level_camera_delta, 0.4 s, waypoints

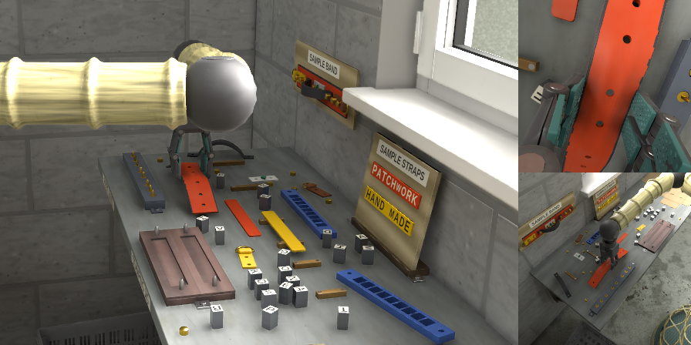R -127 556 1669, -1 100 0, -96 -1 -27, 51. Camera 612, 1 32 95, 100 -4 0

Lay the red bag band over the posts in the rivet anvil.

R480455508500500500498
